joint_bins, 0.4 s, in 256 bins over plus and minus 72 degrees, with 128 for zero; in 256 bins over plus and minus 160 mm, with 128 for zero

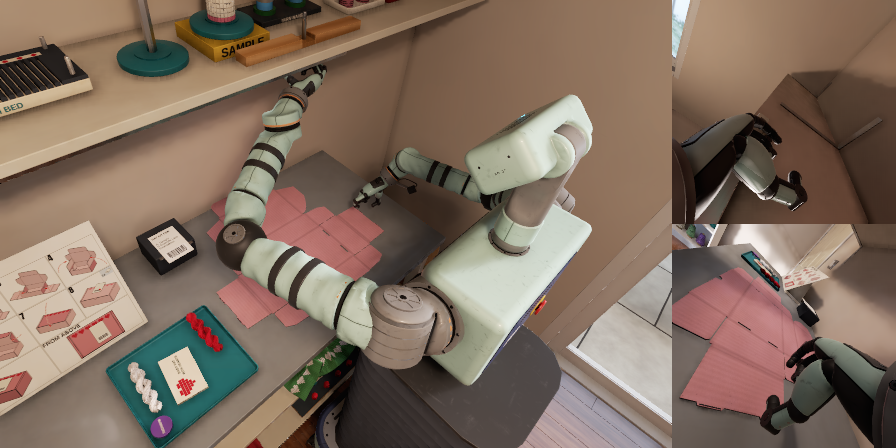R joints 26 44 -23 80 109 -73 -42, 486 -248 62, 6 15 -99, 37 92 16, 29, tips 13 11 92, 13 68 92, 5 37 63. L joints 80 35 -53 81 10 0 -14, 631 -67 539, 92 -36 17, 39 89 -22, 28, tips 13 -11 91, 13 -67 91, 5 -37 63. Torso joints 323. Base. Camera -76 563 1017, 44 -52 -73, -69 -72 10

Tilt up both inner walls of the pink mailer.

127 124 129 119 128 129 118 66 128 131 127 128 125 127 128 128 127 134 125 124 112 126 140 127 78 128 126 127 128 129 128 128 128 128 128 128 128 128
